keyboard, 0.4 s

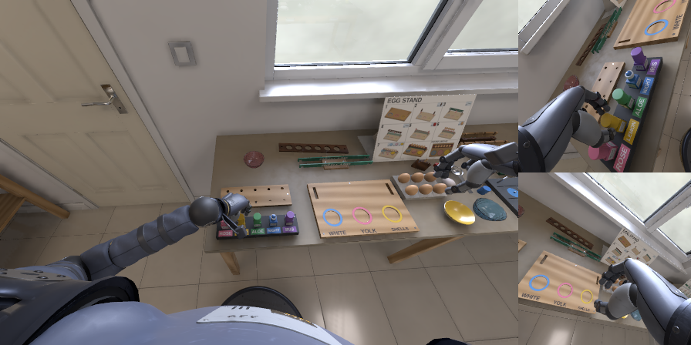R 436 362 251, 0 100 0, 16 0 99, 29, tips 15 25 124, 23 69 125, 6 69 125, -10 40 66, -22 39 59. L -66 631 283, -1 100 -2, -57 -2 -82, 33, tips 15 -23 124, 24 -71 125, 6 -71 125, -10 -40 66, -21 -39 60. Base. Head 9 53. Camera 1504, 0 79 61, 100 0 0

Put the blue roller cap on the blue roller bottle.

R> x1 L> f2 q47
